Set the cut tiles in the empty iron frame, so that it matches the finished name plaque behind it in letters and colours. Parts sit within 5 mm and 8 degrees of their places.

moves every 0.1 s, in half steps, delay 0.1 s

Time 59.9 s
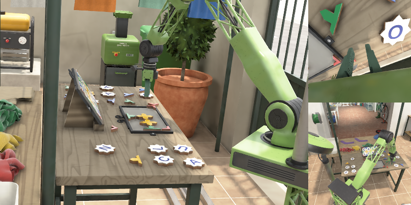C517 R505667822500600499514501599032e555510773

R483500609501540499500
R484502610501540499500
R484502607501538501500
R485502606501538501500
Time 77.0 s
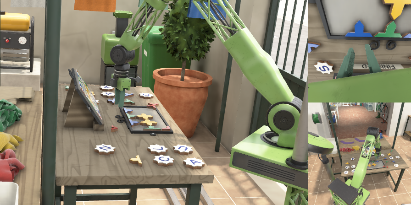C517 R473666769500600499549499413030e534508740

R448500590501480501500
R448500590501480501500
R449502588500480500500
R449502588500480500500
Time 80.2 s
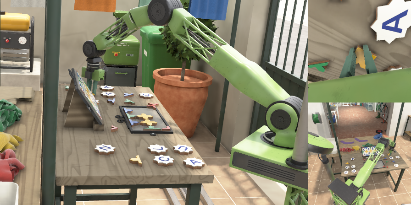C517 R435676834500600500586500449021e517553778

R506454494500496500500
R514450486499490499500
R532448472499484499500
R549448458500480500500
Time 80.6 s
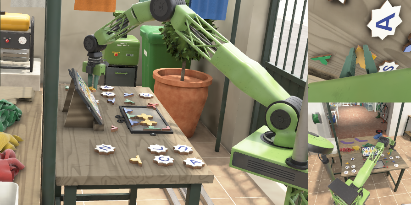C517 R437668832500600500588500452021e520547776

R567464443500478500500
R578484433500476500500
R582496429499474499500
R582496429499474499500
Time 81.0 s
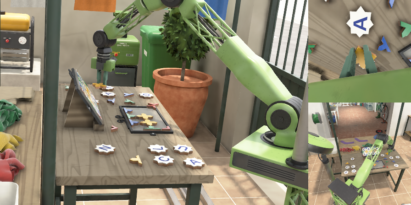C517 R450660821499600501594501467021e529529768

R582498429499474499500
R583498431499474499500
R583500431499474499500
R582500429499474499500
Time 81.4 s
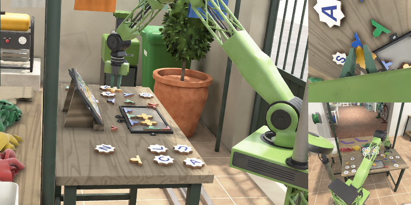C517 R469660805499600500599501487021e538515760

R582500429499474499500
R582500429499474499500
R573502435500476500500
R565504443501478499500
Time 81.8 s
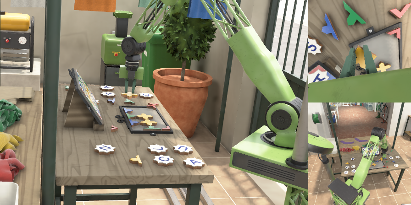C517 R487660790499600500600501507021e546505752

R549506458500484497500
R534506472499488499500
R519504485
R506502494
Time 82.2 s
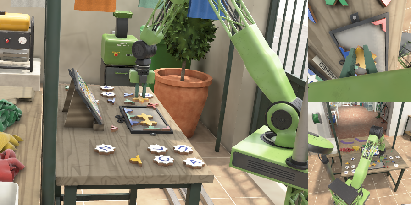C517 R498661780500600500598500520021e550500748

R501500499
hold
hold
hold
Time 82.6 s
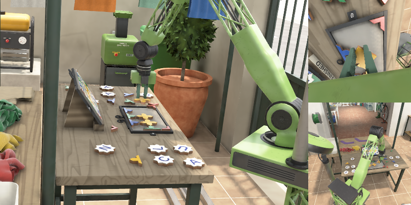C517 R499661779500600500598500521021e550499748

hold
R500524500500498500500
R500546500
R499556501
R500548500
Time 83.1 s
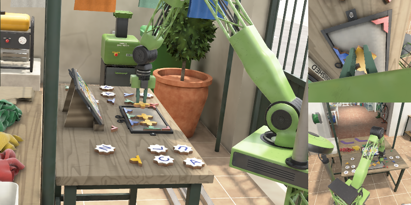C517 R499668779500600500598500522021e547502749

R500536500
R500520500
hold
R500502500
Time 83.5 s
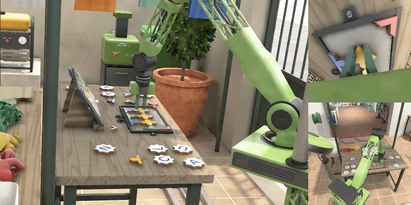C517 R499675779500600500598500522021e542507752

hold
hold
R500500500500500500510
R500500500500500500509
hold
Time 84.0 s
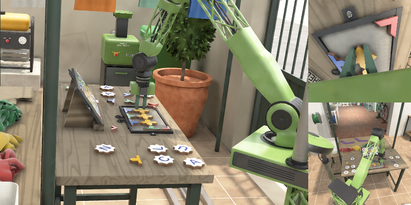C517 R499675779500600500598500522024e542508753

hold
hold
hold
R500480500
R499462501
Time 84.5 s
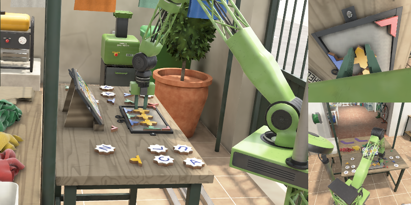C517 R499675779500600500598500522030e542508753

R495462518500494500500
R487476541500488500500
R479486565500482500500
R475490580500476500500
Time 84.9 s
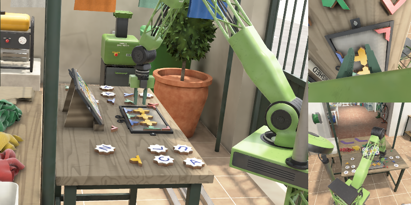C517 R497667785500600500596500528030e546504752

R470496593500472500500
R467500598500470500500
R466502603500468500500
R466502603500468500500
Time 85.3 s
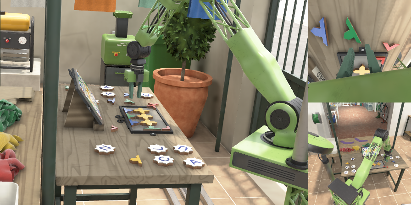C517 R490666806500600500588500548030e546510763

R467502604501468501500
R467504601501468501500
R470506593501470501500
R475508580503474500500
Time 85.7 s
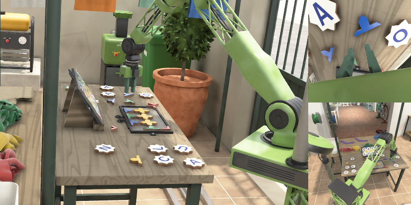C517 R483667828500600499573501568030e544519775

R481508560501480499500
R487508541500486500500
R493506521501492501500
R497504508
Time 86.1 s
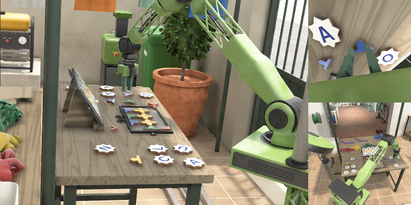C517 R479669840500600500563500577030e542527783

hold
hold
hold
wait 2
R500518500
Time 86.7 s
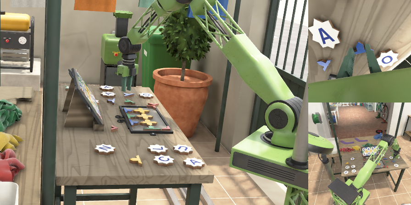C517 R479669841500600500563500578030e542528783

R499534501
R499536501
R500526500500500500479
R500516500
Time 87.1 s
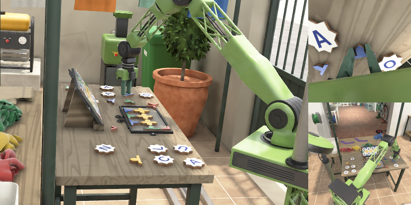C517 R478674841500600500563500578030e540531785

R500508500
hold
hold
R500484500
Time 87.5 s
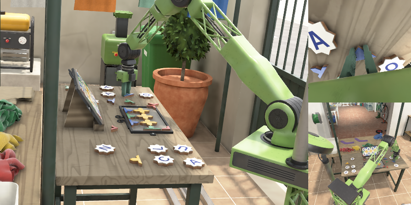C517 R478676841500600500563500578021e539532785

R501466499
R506454489500494500500
R512456478500486500500
R523456458500480500500
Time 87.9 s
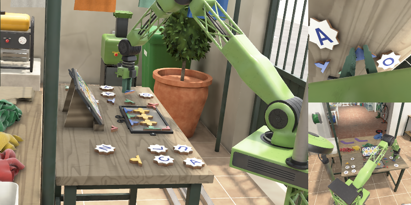C517 R479670840500600500561500579021e542528783

R534460437499474499500
R542474417499468499500
R548488409500464500500
R553496405500464500500
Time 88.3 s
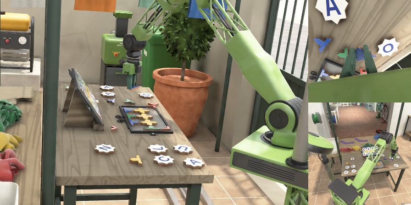C517 R486663827500600500545500589021e547516774

R553498405499466499500
R551500403499464499500
R551500403499464499500
R551500403499464499500
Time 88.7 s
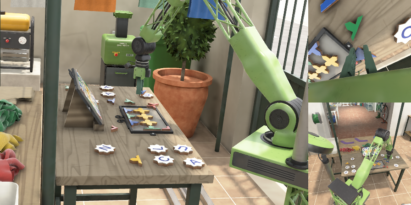C517 R497662806500600501519499598021e552506763

R550502405499464499500
R547502413499468499500
R541504424499472499500
R532506444499478499500
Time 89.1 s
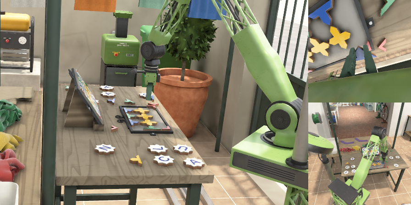C517 R508662785500600500492500600021e555498752

R520504461500484500500
R510504479500490500500
R504502493
R501502499
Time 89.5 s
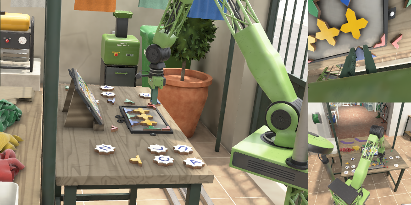C517 R513664776500600500479500598021e555496748

hold
hold
hold
hold
R500520500
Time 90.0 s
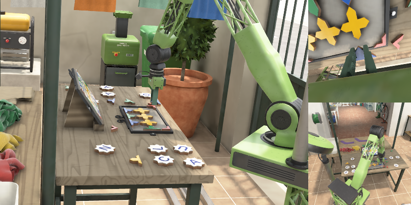C517 R514664776500600500479500598021e555496748

R500540500
R499548501
R500540500
R500530500
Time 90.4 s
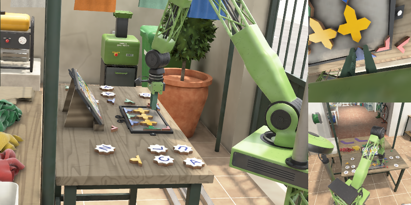C517 R514671776500600500479500598021e551501751

R500516500
R500506500
hold
hold
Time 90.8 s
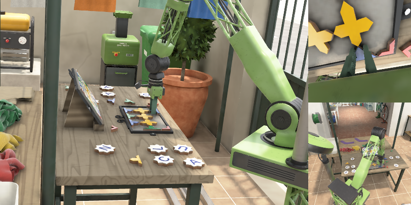C517 R513675776500600500479500598021e548504753

hold
R500500500500500500510
R500500500500500500509
hold
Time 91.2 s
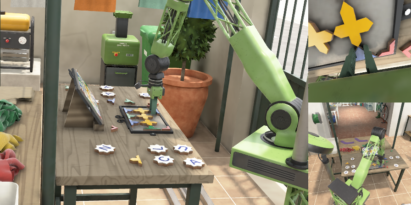C517 R513675776500600500479500598030e548504753

hold
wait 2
R500478500
R499460501
R488462511500496500500
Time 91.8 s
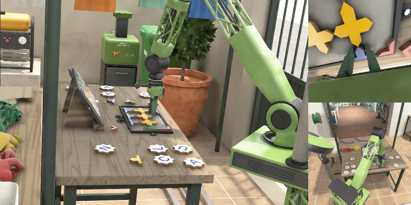C517 R513672776500600500479500598030e551501751

R474476525500490500500
R461486540499484499500
R451490553500480500500
R440498561500476500500
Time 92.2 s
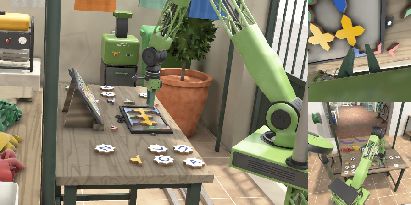C517 R508667781500600500472500596030e551500752

R437500564500474500500
R435502565500472500500
R437504564501472501500
R441506560501476501500
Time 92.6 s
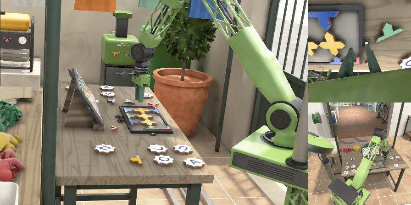C517 R495667795501600500454501589030e547507758

R448508553501478501500
R461508538500482500500
R474508525500488500500
R486506514
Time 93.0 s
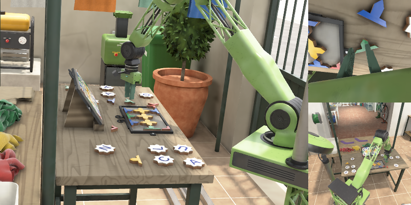C517 R484668806501600500439501579030e542514764

R494502506501498501500
R499498501
hold
hold
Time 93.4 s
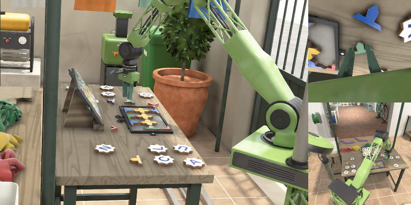C517 R482669808500600500437500578030e540516765

R500500500
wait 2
R499518499
R499536499
R499536501
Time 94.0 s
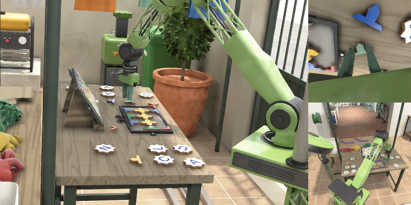C517 R481673808500600500437500578030e539518766

R500524500499500501479
R500514500
R500508500500500500500
hold
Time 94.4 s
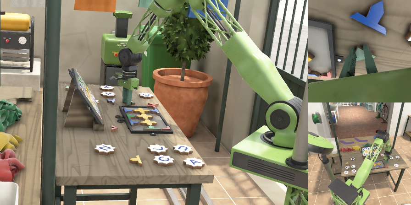C517 R481676808500600500437500578022e537520768

hold
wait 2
R500482500
R501462499
R507450490500504500500
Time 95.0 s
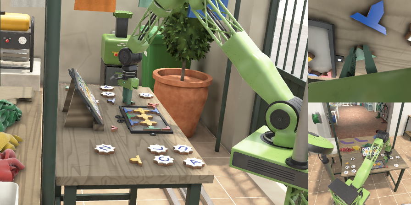C517 R481675808500600500437500578021e538519767

R515454478500508500500
R529458458500512500500
R545466437499516499500
R555478422499520499500
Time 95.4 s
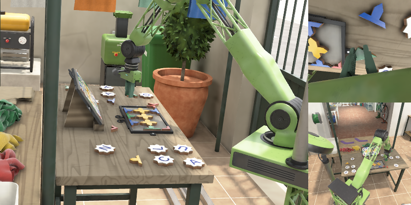C517 R485665803499600500441500581021e544511761

R561492413500522500500
R564498411500522500500
R564498411499522499500
R564500411499522499500
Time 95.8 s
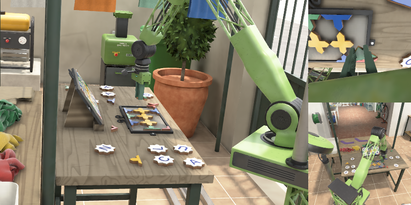C517 R498662784499600501455499589021e550501751

R562502409499522499500
R558502416499520499500
R551504429499518499500
R538506447499514499500
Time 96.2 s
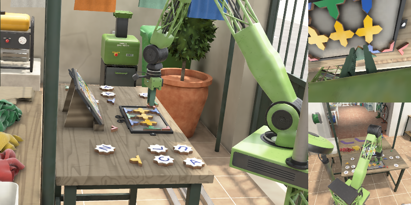C517 R513663763500600500472500596021e555493739

R526506464499510499500
R513504482500506500500
R504502493
hold
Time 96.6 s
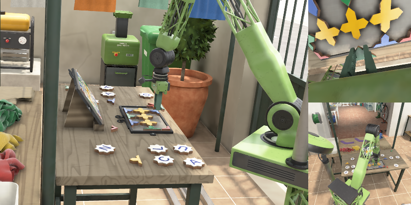C517 R518664757500600500479500598021e555492737

R500500500
hold
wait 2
R500520500
R500540500
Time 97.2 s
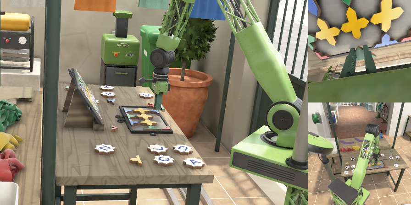C517 R518664756500600500479500598021e555492737

R500548500
R500542500
R500530500
R500518500
